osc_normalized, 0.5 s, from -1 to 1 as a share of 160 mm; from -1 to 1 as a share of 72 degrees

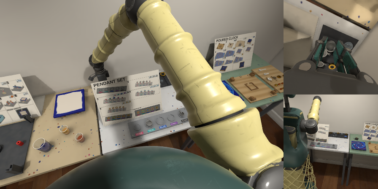R 827 56 919, 0 0 -100, 99 11 0, 30. Base. Head -16 51. Camera 124 -22 1637, 60 -17 -78, -28 -96 0

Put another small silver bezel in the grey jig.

[-0.066, -0.141, 0.719, -0.008, -0.005, -0.393, 0.55, 0.000, 0.000, 0.000, 0.000, 0.000]
